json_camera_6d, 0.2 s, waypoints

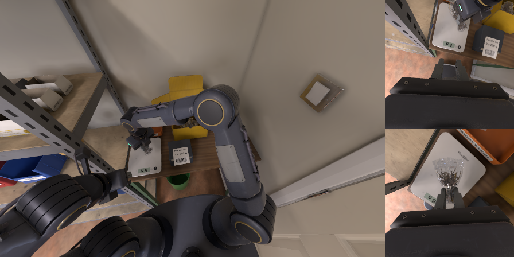R -240 91 644, -13 57 81, 62 -60 51, 16. L -237 165 438, -4 18 98, 95 -30 9, 28. Base. Head -11 50. Camera 1525, 0 -64 -77
{"right": {"position": [-0.240, 0.091, 0.644], "rotation": [-0.777, -0.569, 0.271, 0.617, -0.597, 0.513], "gripper": 0.016}, "left": {"position": [-0.237, 0.165, 0.438], "rotation": [-0.313, -0.936, 0.161, 0.949, -0.302, 0.089], "gripper": 0.028}, "base": [0.000, 0.000, 0.000], "head": [-0.193, 0.880]}

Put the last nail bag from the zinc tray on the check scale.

{"right": {"position": [-0.245, 0.114, 0.673], "rotation": [-0.787, -0.562, 0.255, 0.602, -0.606, 0.520], "gripper": 0.014}, "left": {"position": [-0.236, 0.165, 0.438], "rotation": [-0.312, -0.936, 0.160, 0.949, -0.301, 0.089], "gripper": 0.028}, "base": [0.000, 0.000, 0.000], "head": [-0.190, 0.879]}
